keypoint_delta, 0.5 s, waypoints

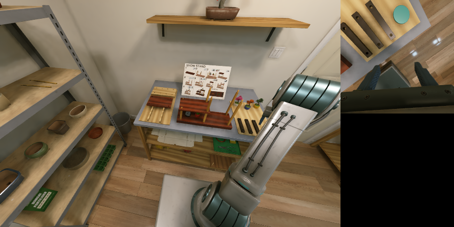R 604 557 425, 14 99 -7, 75 -15 -64, 74. Base. Camera 721, 0 73 69, 100 0 0

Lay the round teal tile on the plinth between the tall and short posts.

R631593551477486533490514546 B500500500
